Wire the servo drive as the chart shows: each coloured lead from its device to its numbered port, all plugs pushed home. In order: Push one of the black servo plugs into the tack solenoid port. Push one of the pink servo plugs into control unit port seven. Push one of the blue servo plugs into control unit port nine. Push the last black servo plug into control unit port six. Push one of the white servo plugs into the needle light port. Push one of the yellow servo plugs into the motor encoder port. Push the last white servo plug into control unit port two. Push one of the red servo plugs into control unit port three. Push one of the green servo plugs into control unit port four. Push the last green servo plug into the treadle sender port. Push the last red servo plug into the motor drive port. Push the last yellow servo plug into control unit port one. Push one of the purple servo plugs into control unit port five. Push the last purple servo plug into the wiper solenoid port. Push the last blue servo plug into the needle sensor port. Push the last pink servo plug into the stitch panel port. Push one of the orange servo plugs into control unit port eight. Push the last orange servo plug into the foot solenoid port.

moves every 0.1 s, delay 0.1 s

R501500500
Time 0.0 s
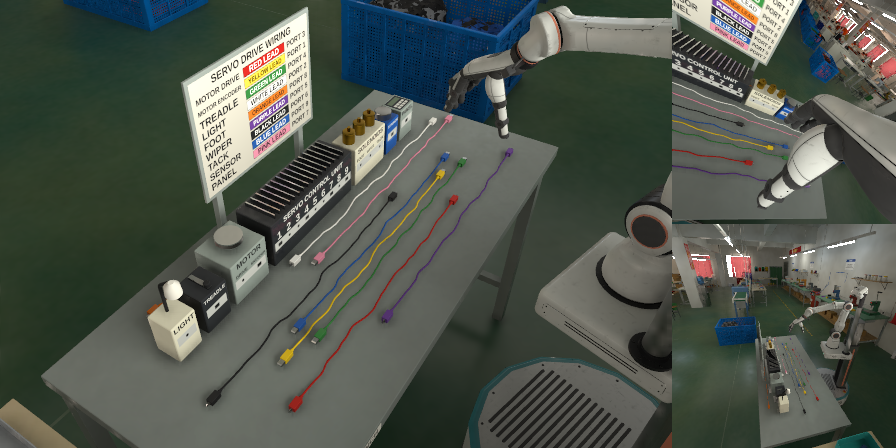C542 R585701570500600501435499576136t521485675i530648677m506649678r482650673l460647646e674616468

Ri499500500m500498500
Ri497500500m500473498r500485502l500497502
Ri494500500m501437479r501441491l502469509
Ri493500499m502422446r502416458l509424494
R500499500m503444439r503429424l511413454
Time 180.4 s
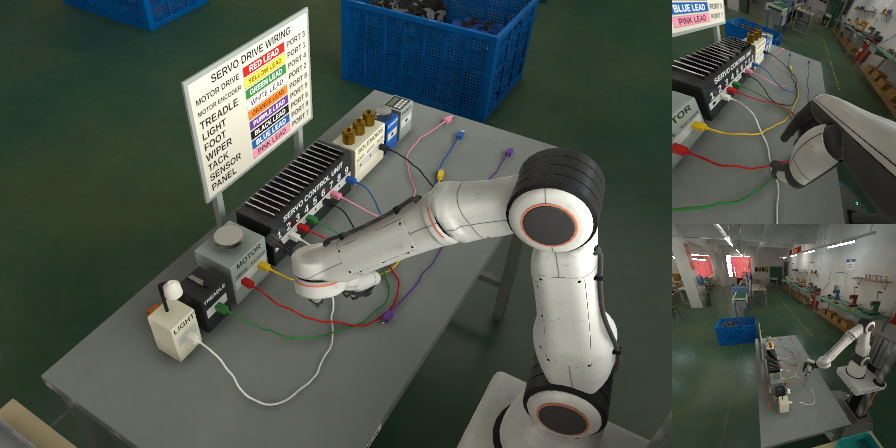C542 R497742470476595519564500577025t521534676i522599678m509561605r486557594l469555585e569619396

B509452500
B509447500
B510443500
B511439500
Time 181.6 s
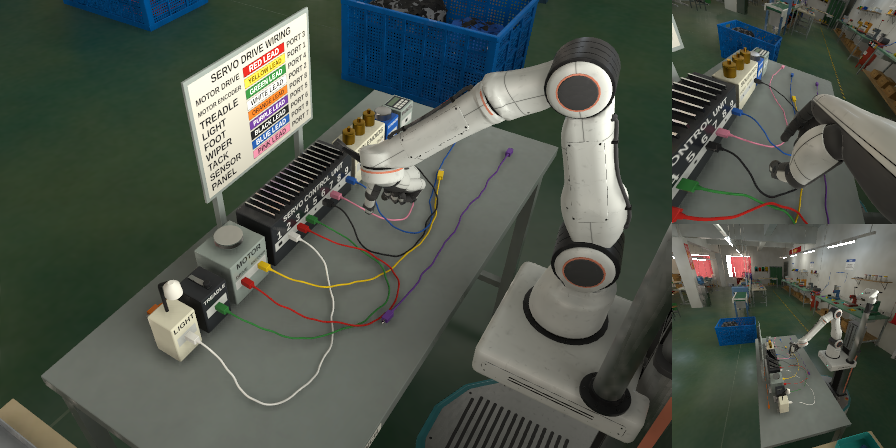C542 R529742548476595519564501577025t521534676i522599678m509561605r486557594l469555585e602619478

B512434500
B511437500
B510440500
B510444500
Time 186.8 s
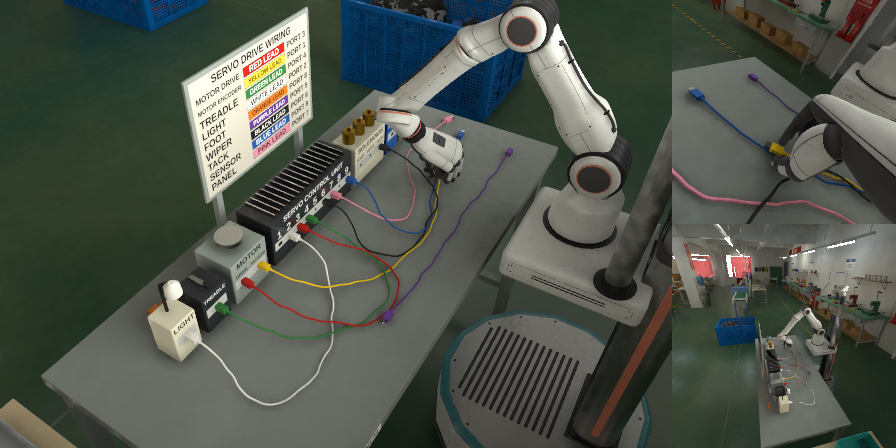C542 R574769603504597526598501478010t522544677i522588678m509561605r486557594l469555585e600634552

R502501500i500495500
Rt499506500i500495500
Rt500506500i501495500
Rt500507500
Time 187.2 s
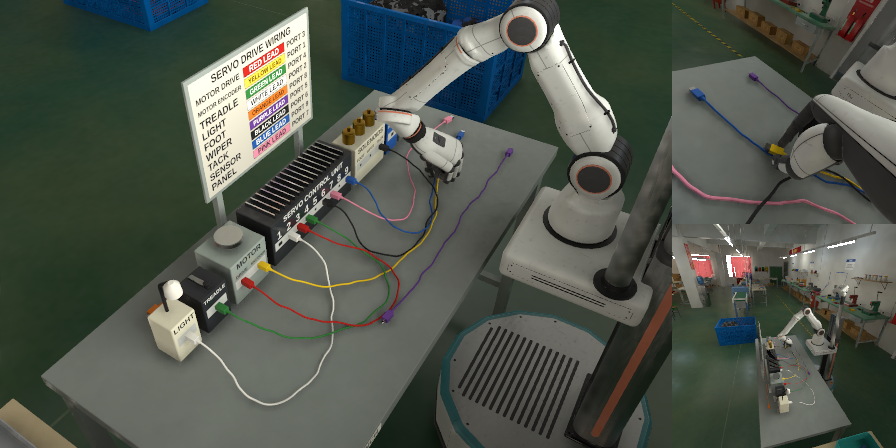C542 R574769603504597526598502479004t522547677i522582679m509562605r486557594l469555585e600634552

Rt500508498i501493498m500500499r500500499l501500499
R502501499t501515495i502486495m500500496r500500496l501501496
R502500499t502526491i504475491m500499495
Rm500500495r500500496l501501496
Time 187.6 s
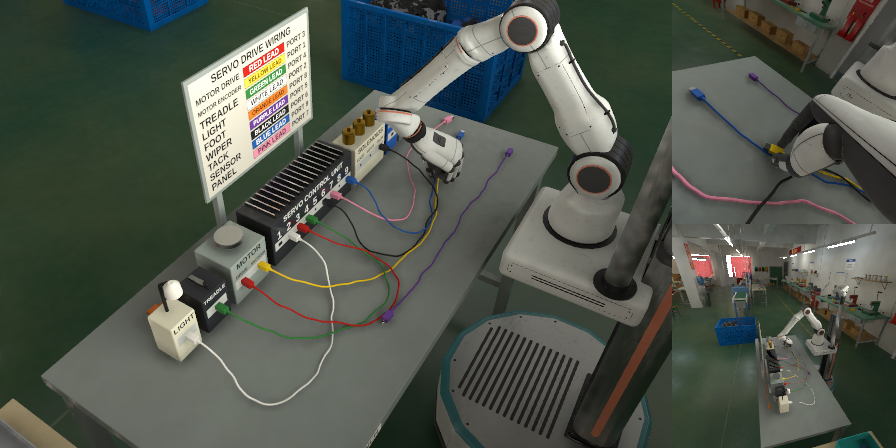C542 R574769603504597526598502478001t522549677i523580678m509562602r486557591l470556582e600634552

R503498499t501522493i503479493m500500495r500500496l501501496
R509490495t501515496i502486496m500500495r500500496
R517480490t501513496i502488496m500500496r500501496l500501497
R523470484500500500500m500500496r500501496l500501497
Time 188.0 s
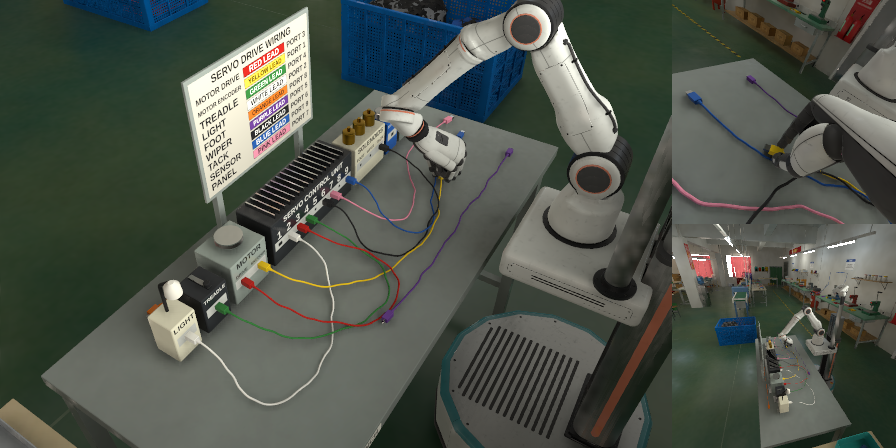C542 R578765601504597526598502478001t521549677i522581679m509562596r486557586l470557578e604630549

R525465479499499499500t501515496i502485495m500500496r500501496l500501497
R516465473499494499500t502518495i503484494m500500496r500501496l500501497
R503469470500489499500t502520494i503481493m500501496l500501497
R487477470500486498500t502522493i503479492r499502498
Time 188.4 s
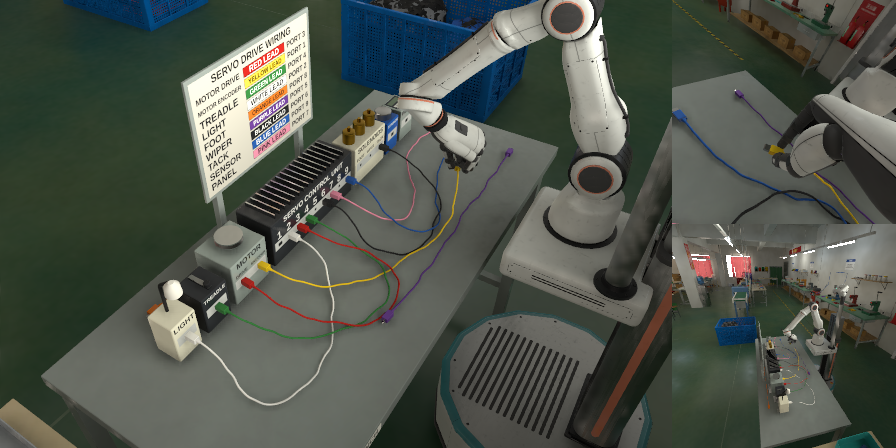C542 R584750590501597526599502488001t521549677i523580679m509562592r486558582l469559574e619621538

R478486473499485498500t502524492i504477491m500502498r499502498
R483494484499490499500t502525492
R493498495t503525492m500501499r500502499
Rr500502499
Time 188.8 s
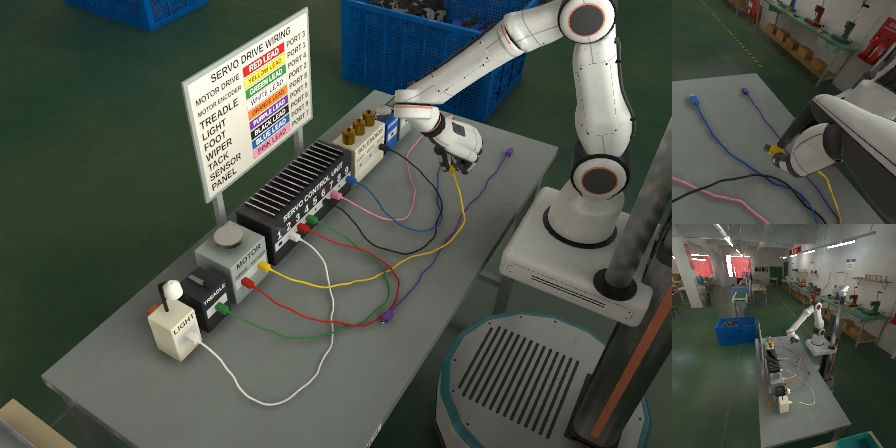C542 R578747582499597525600500502001t521549677i523580679m509564590r486560580l469559573e620620534

Rt502518494i503483494m500500499
Rt502512496i502488496l500501499
R499499499
R491493494500498500500
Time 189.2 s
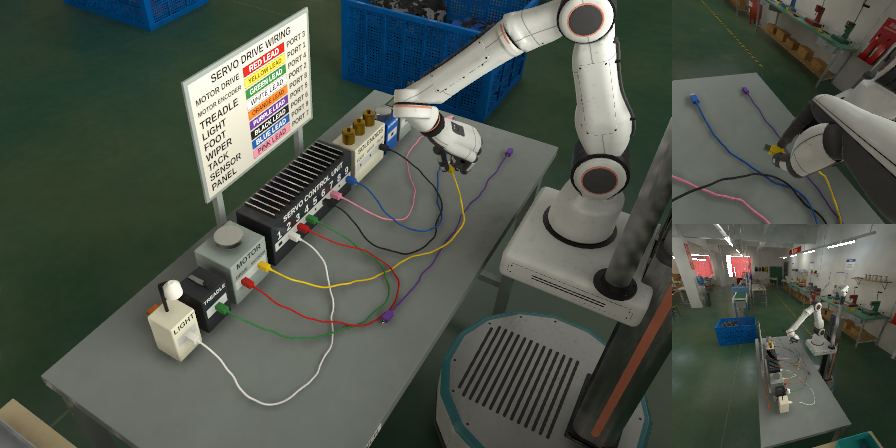C542 R578747582499597525600500502002t521549677i523581679m509564589r486561579l469560572e620620534

R480487488500495499500
R469485481499491499500t502514496i502487496
R461488476499487500500t502517496i502485495l501499500
R458491473500485500500t502519495i503483494
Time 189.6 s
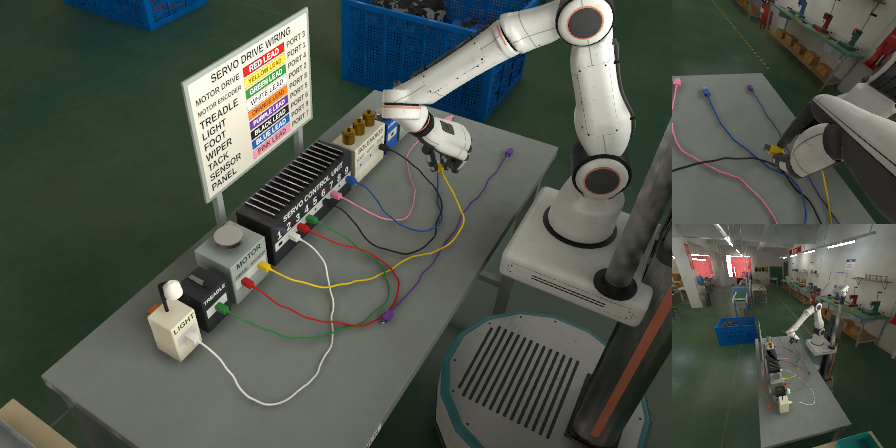C542 R567742575498597524599499512002t521549677i523581679m509564589r486561579l469560572e618620532

R457493471500484500500t502521494i503480493
R457494472499484500500t503522493i504478492
R457495473499484501500t503524492i504476491
R458495473499485502500
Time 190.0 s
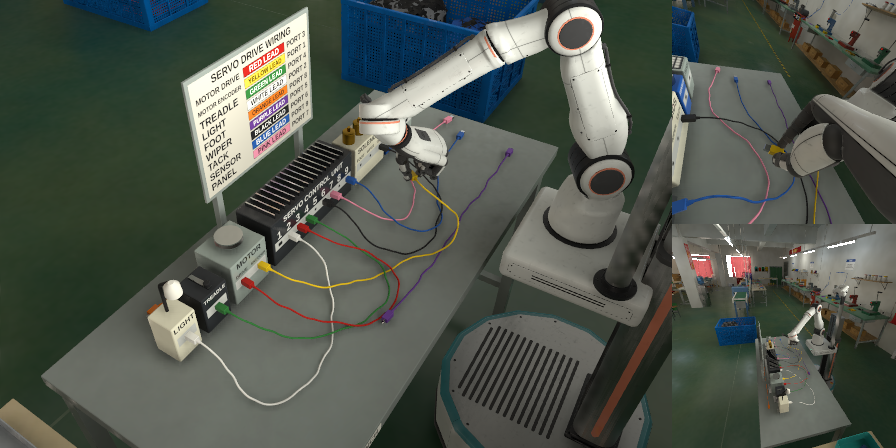C542 R545738561493597522593498538002t521549677i523580679m509564589r486561579l469559572e609624526

R458495472499486502500
R458496472499486502500
R457498472500487501500
R457502471500487501500
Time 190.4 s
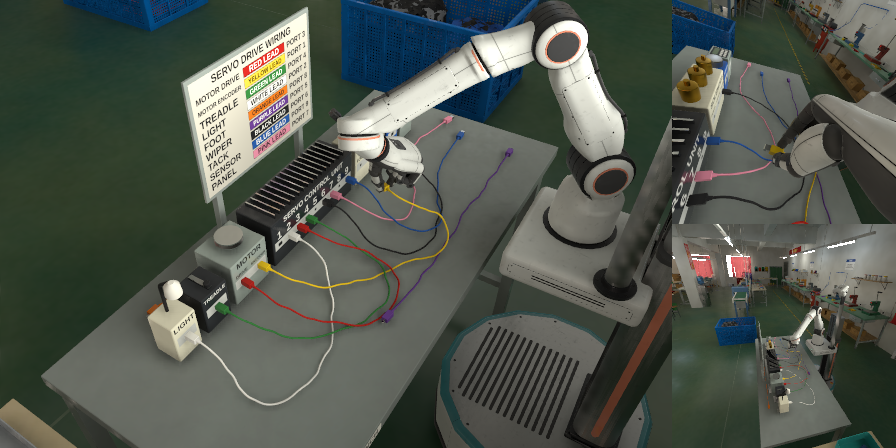C542 R526737548488597520583499556002t521550677i523580679m509564589r486561579l469559572e600629520

R459506471500488501500
R459508470500488501500
R460509470499488501500
R459510469499489501500
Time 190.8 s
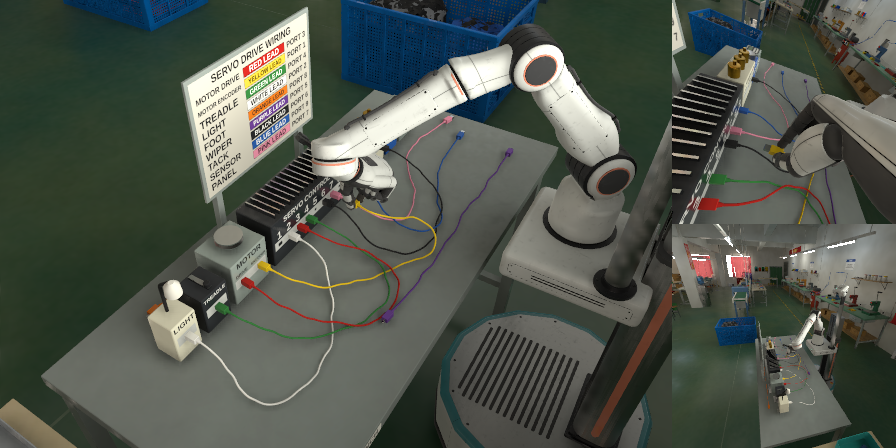C542 R510740536486597518574498568002t521550677i523580679m509564589r486561579l469559572e592635516

R459510469500489502500
R460511469500490503500
R459512470499490503500
R460516474499491503500
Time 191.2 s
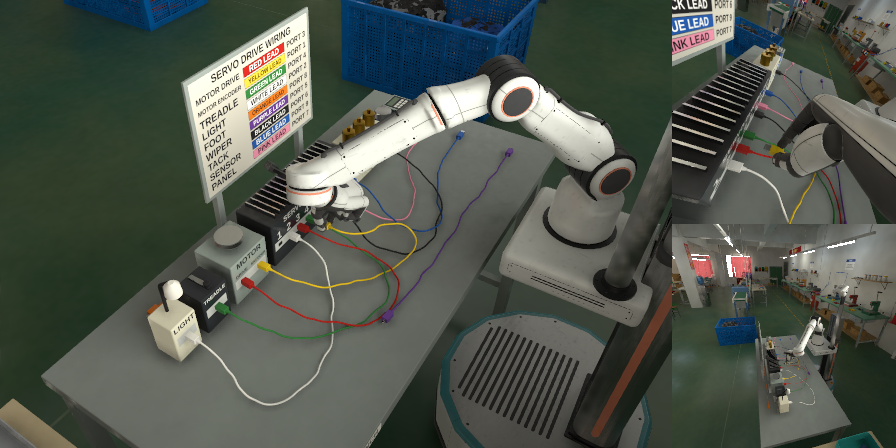C542 R492744522483597516563498578002t521550677i523580679m509564589r486561579l469559572e581646508

R462520480499492504500
R470521490499495504500
R479519498499497503500
R489512502
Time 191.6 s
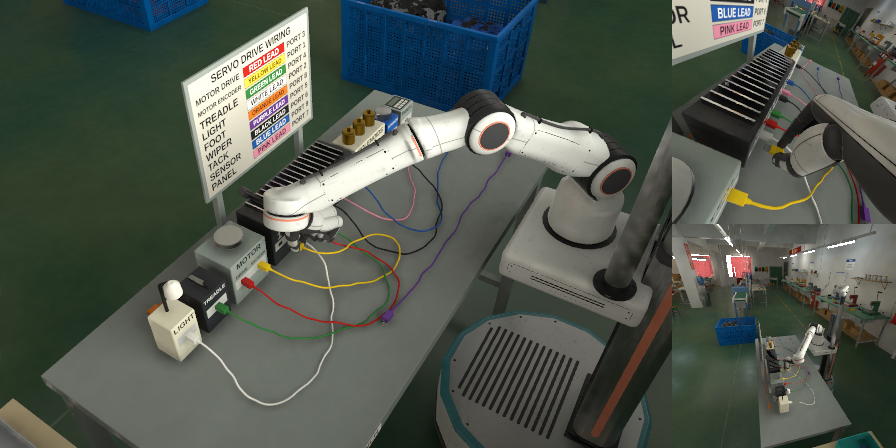C542 R477753515480597514556500583002t521550677i523580679m509564589r486561579l469559572e572661503

hold
hold
Rt503518494i503483494
Rt503513496i502488496
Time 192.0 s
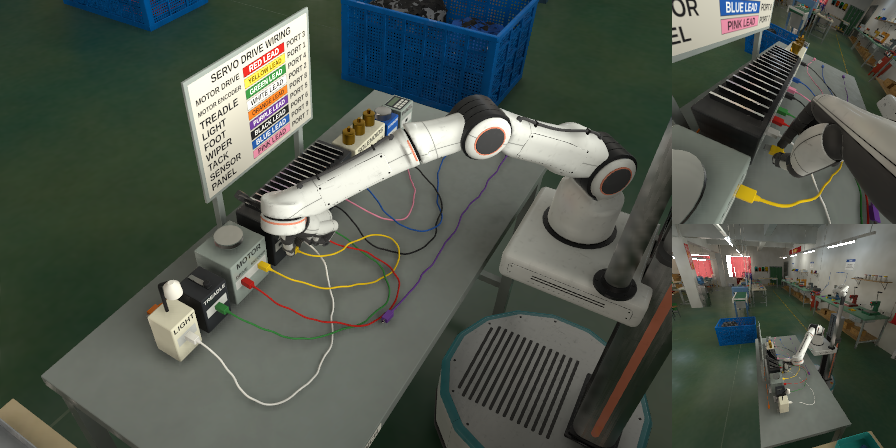C542 R475755515478597513555501583002t521550677i523581679m509564589r486561579l469559572e571664503

hold
hold
R502499501
hold
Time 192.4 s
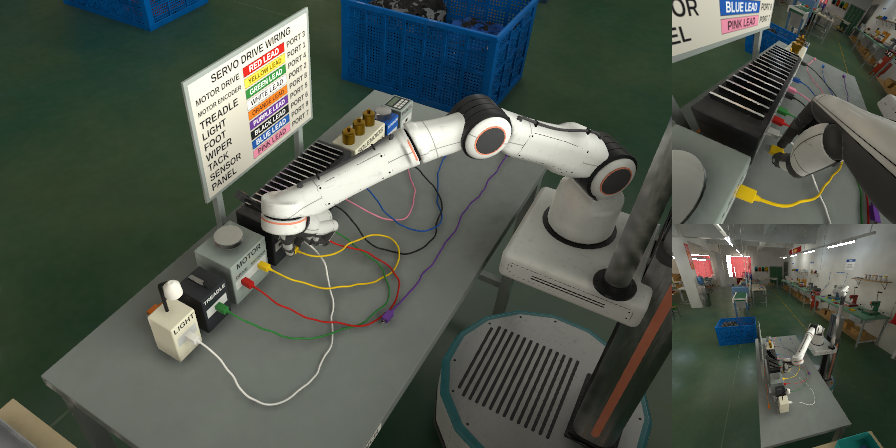C542 R475755515478597513555501583002t521549677i523581679m509564589r486561579l469559572e571664503

hold
hold
R500499502
R498499503500501500500
R496499504
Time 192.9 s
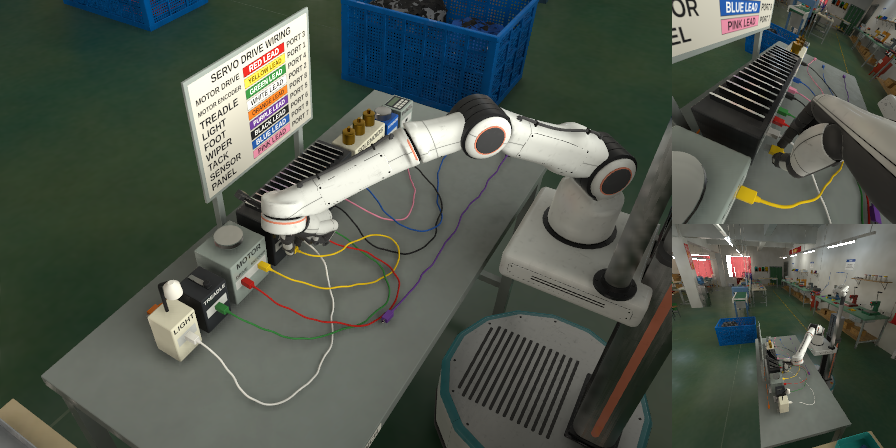C542 R475755516478597514555501583002t521549677i523581679m509564589r486561579l469559572e570665503

R496499503
R497498503
R497498503
hold
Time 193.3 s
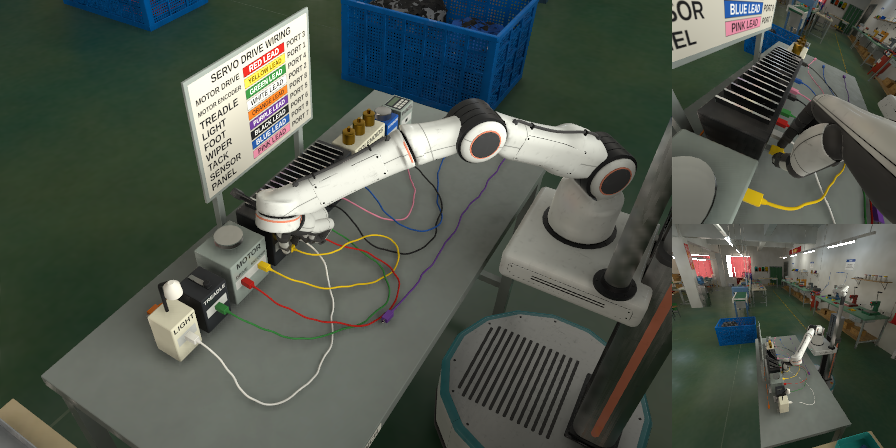C542 R473755517478597513556501583002t521549677i523581679m509564589r486561579l469559572e569667504

R500499502i502486495
Rt503516496i503484495
Rt503518495i503482494
R500498500501501501500t504523493i504478492l500500501
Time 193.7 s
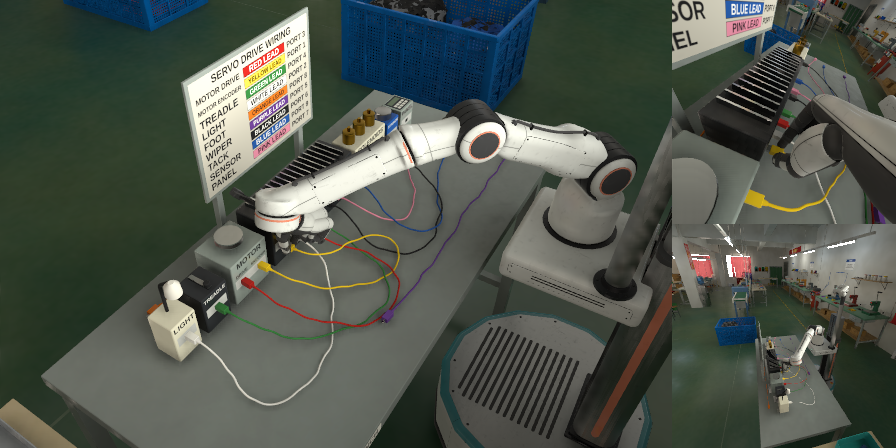C542 R473755517478597513556501583002t521549677i523581679m509564589r486561579l469559572e569667504

R499499500502504502500t505529489i505471488
R498500499502507503500t505531489i505469487
R498500499502509504500
R498500499503509504500l501500500
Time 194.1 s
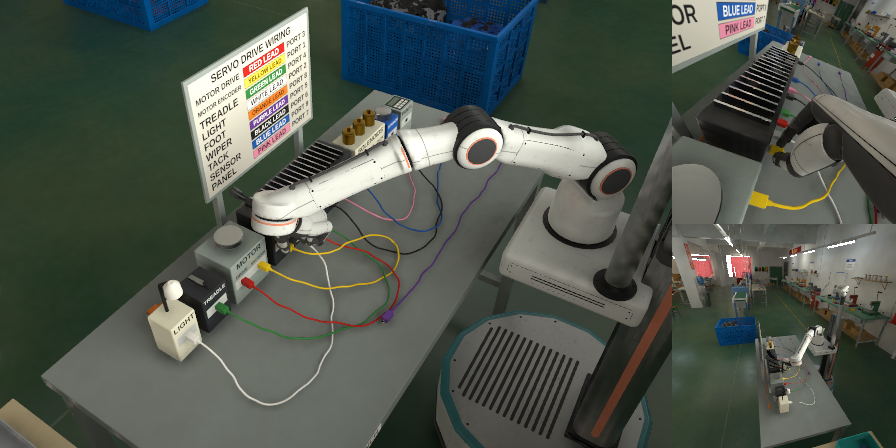C542 R472755517477596518564501577000t521552677i528582680m509564589r486561580l469559572e567672503

R497499500502505503500t504528489i500468486
R496499501
R496498503500500501500t506528489
R496499503
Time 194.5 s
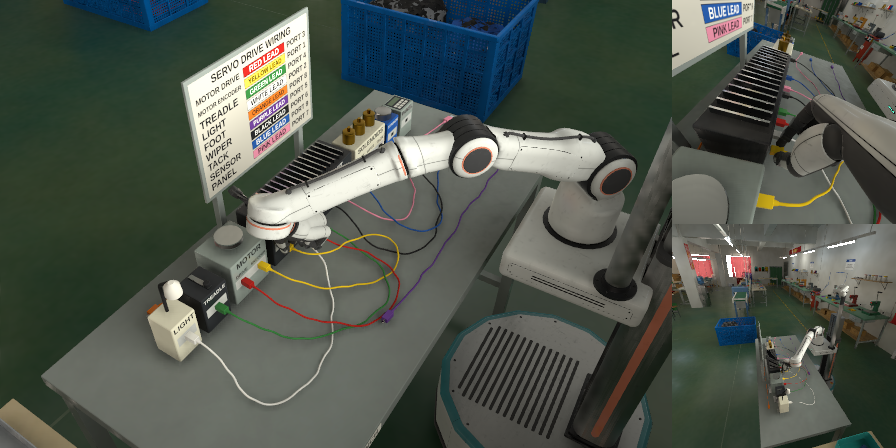C542 R471756517476595521568501574000t519552677i525582679m509564589r486561580l469559572e566676502

hold
R496499503t509528489
hold
R495499504
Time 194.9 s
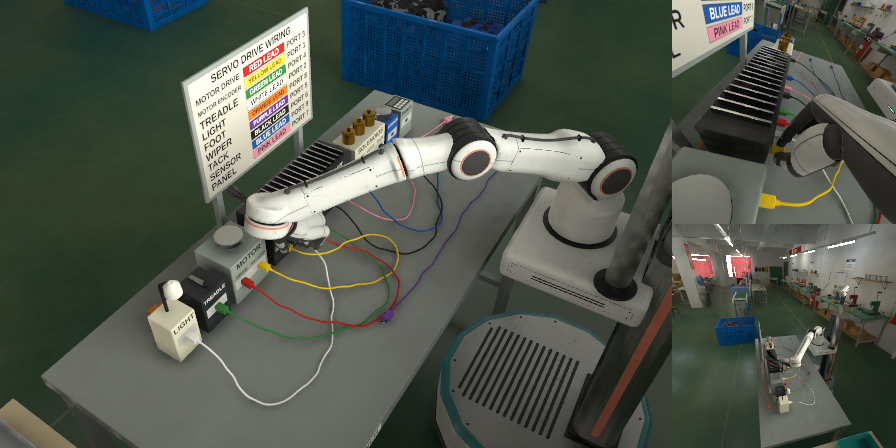C542 R471755517476595521568501573000t519552676i525582679m509564589r486561580l469559572e565677503

R495499504
R496499504
R496499504
hold
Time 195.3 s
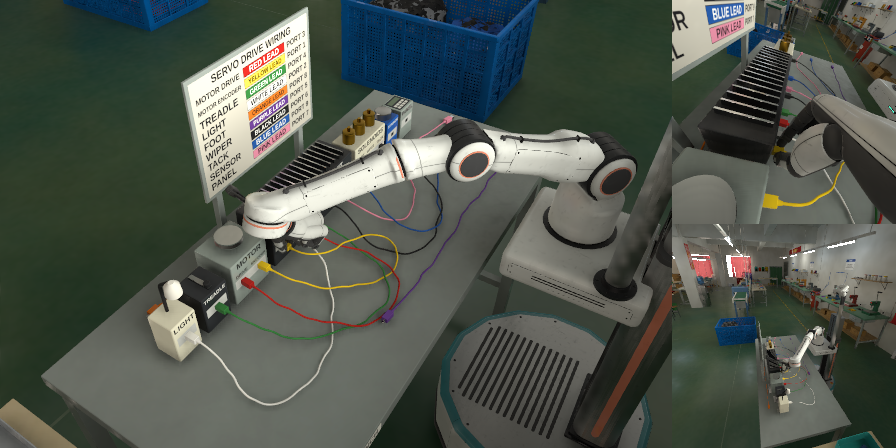C542 R470755518476595521568501573000t520552676i524582679m509564589r486561580l469559572e565678503

R496499504t510528489
hold
hold
R499499502t505515496i501483495
R501499501t499500500i500499500
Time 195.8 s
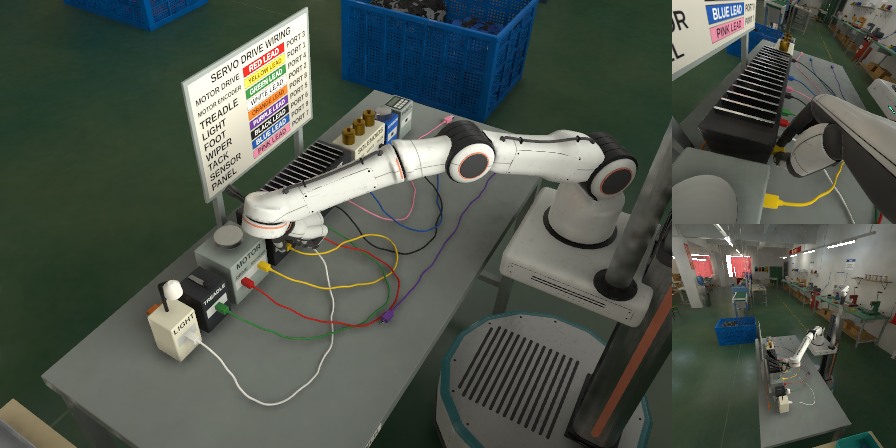C542 R470755518476595521568501573000t520552676i524582679m509564589r486561580l469559572e565678503

R502499501t500499500i500501500
R501499501t500499500i500502500
R502494500t501499499i500502499
R503488499t501498499i500502499
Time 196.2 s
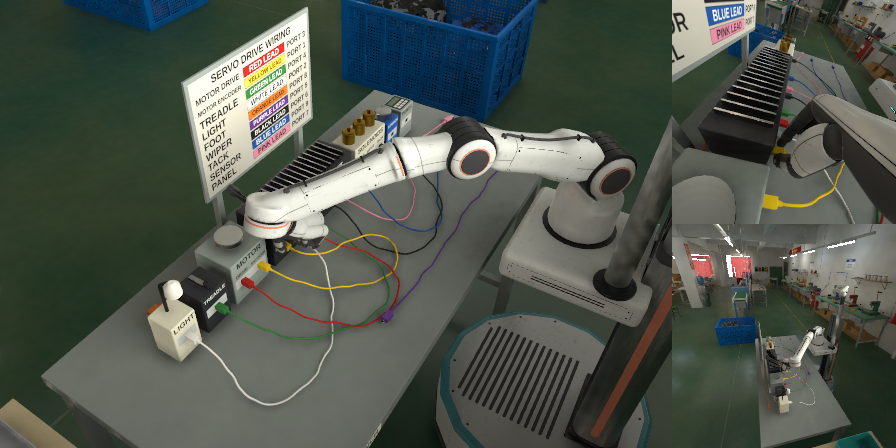C542 R470755518475595521568501574004t519549677i524584680m509564589r486561580l469559572e565676503

R506479496501497499500t502492499i499508499m500498506r500497504l501498504
R510475493503494498500t501488500i498512499m500499506r500498504l500498504
R515479491504490496500t501487501i498513500m500498511r500497509l501497508
R519486489505486494500m499500506r500499506
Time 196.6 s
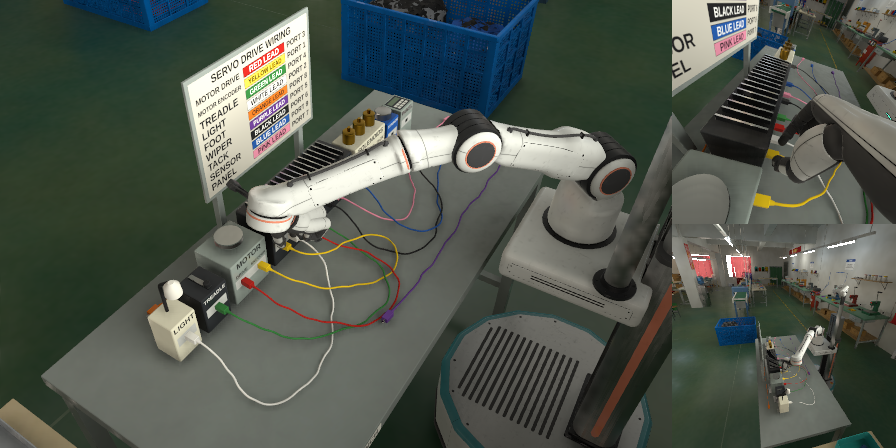C542 R473747516476595522562498578017t520540676i523593678m509563594r486559583l469557576e570667501

R520494489505485494500i499503500m499501506l501500505
R519498489505485495500m500500503r500500503l500500502
R519500489505484494500t501500500m500500503r500500503l500500503
R519499489504484495500m500500503r500500503
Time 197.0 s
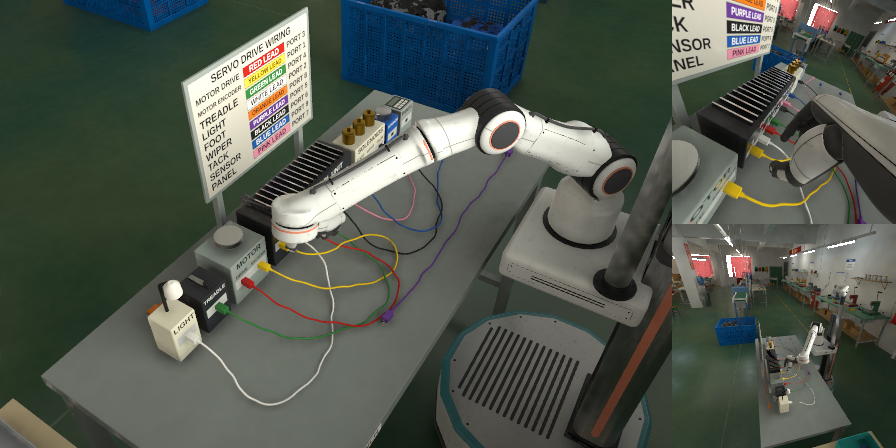C542 R480745512478595523545489589026t521534677i522599678m509563601r486558589l469556582e576657499

R520499490503484495500m500500503r500500503l501500502
R521500490503484495500m500500503r500499502
R521500489502483496500
R521500488501483496500
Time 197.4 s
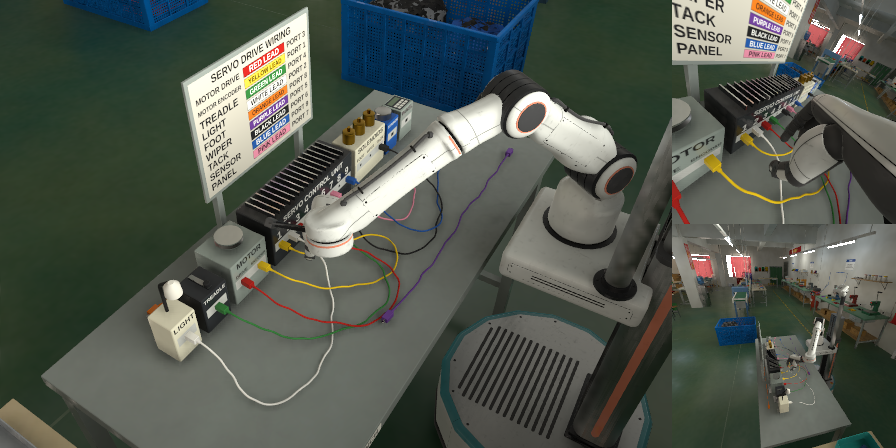C542 R489746506479595523516480597025t521534677i522599678m509562605r486557593l470556584e588644497

R521499489501484497500
R522500489500483497500
R522500489499483497500
R523500489499483497500
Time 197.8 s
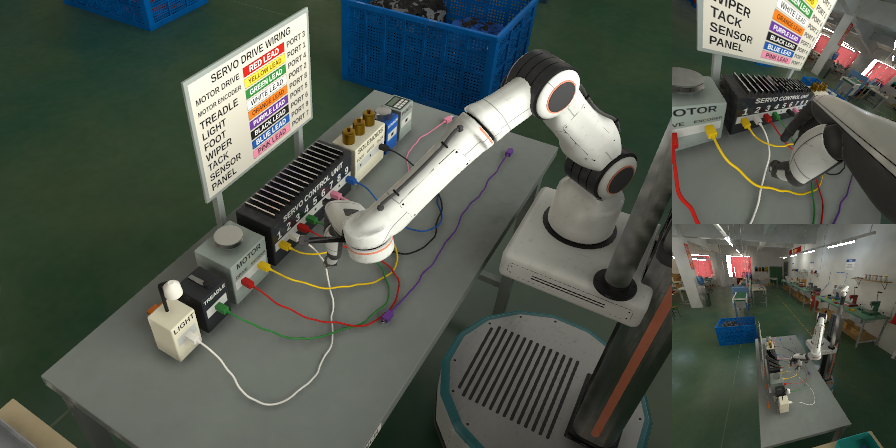C542 R497746502478596519493479597025t521534677i522599678m509562605r486557593l470556584e595637498

R524500489498483497500
R523500488497483497500
R523500489497483498500
R525500488496483498500
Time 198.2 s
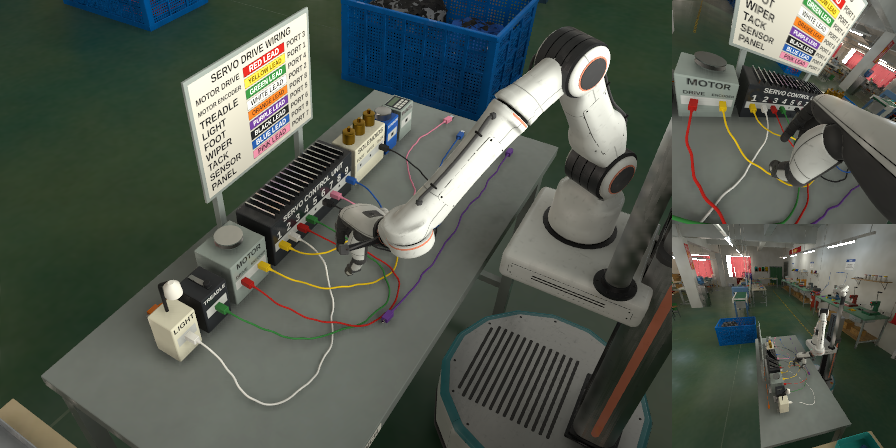C542 R507747495478597510463482591025t521534677i522599678m509562605r486557593l470556584e610626502

R526500488495483498500
R525500488494483498500
R525501488494483499500
R525501488493484499500
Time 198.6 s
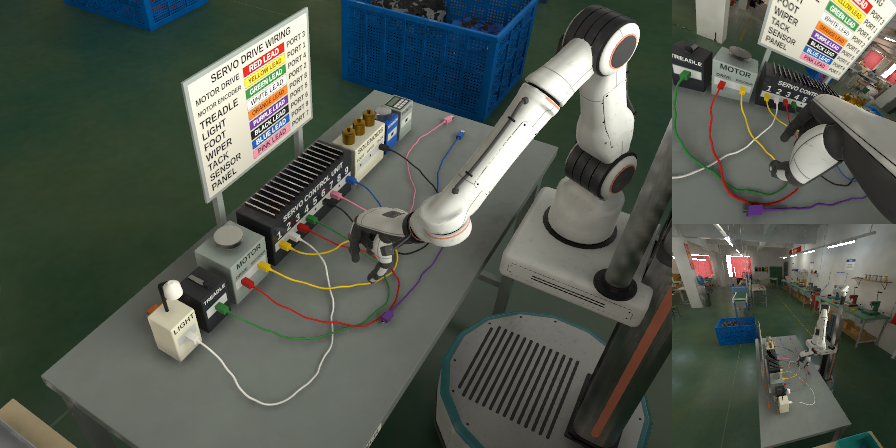C542 R518747489479598498440489580025t521534677i522599678m509562605r486557593l470556584e623620509

R526501488492484498500
R525503488492485498500
R522512489493487499500
R517521492495490500500
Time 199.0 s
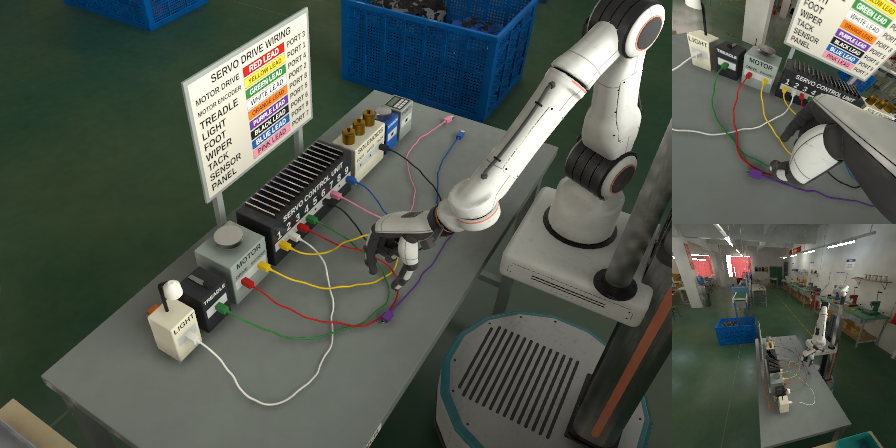C542 R530749482483597483423498564025t521534677i522599678m509562605r486557593l470556584e632617515

R510523496496494499500
R505519499
R502510501
hold
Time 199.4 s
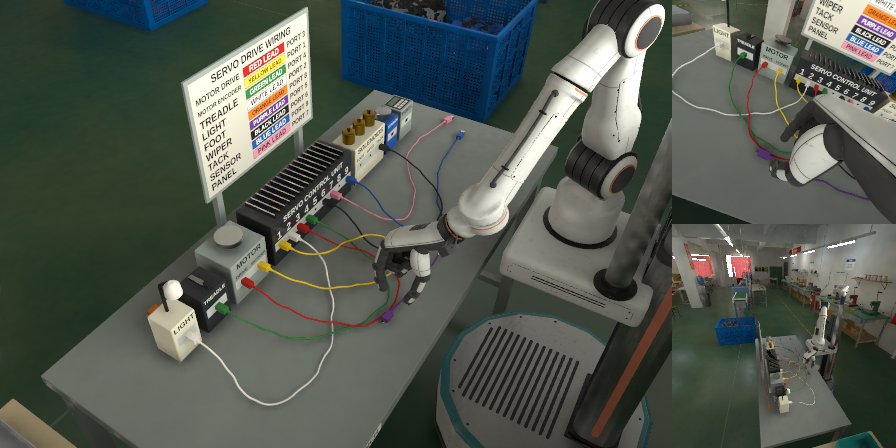C542 R534758480486596478418501558025t521534677i522599678m509562605r486557593l470556584e629618513

hold
hold
hold
R500499501500499500500
R499502499t500506500i500494500
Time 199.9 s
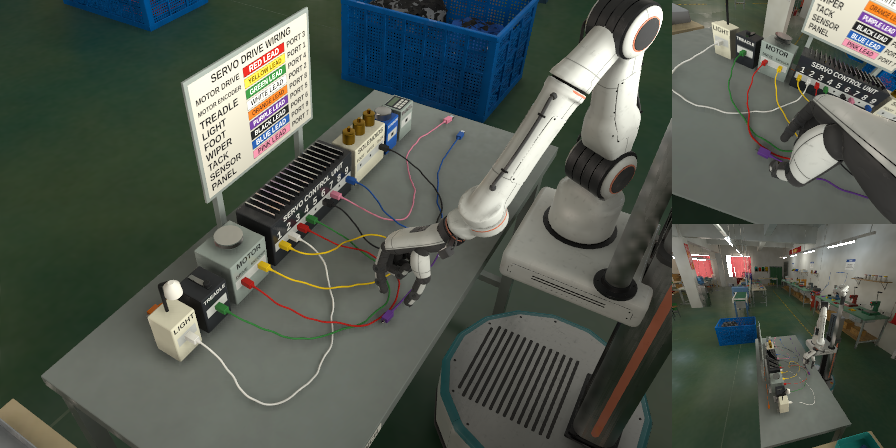C542 R534758480486596478418501558025t521534677i522599678m509562605r486557593l470556584e629618514

R497506496
R495510493500499500500i500494500
R495511493t500505500i500495500
R496510494499499501500t500505499i500494499m500500499
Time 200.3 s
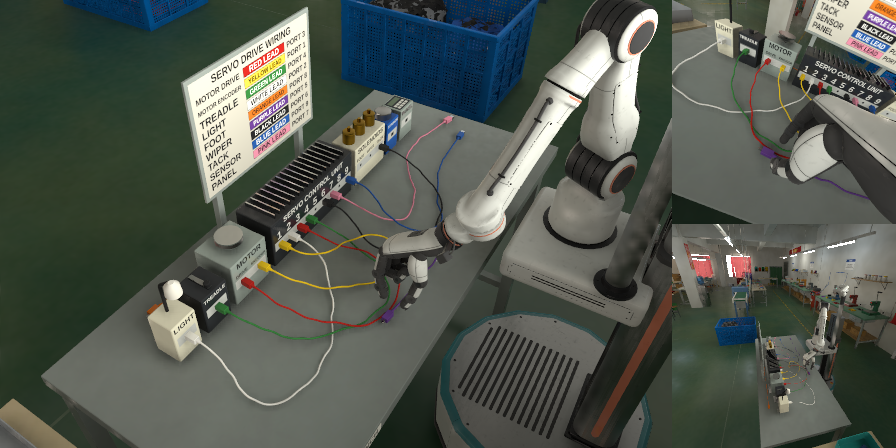C542 R532761478486597478418501557017t522540677i522594678m509562605r486557593l470556584e626619511

R497510495499499501500t500501500i500497500m500500501
R498510497t500503499i500495499m499500500
R499510499500499500500t499500500i500501500m500500501
R500509500
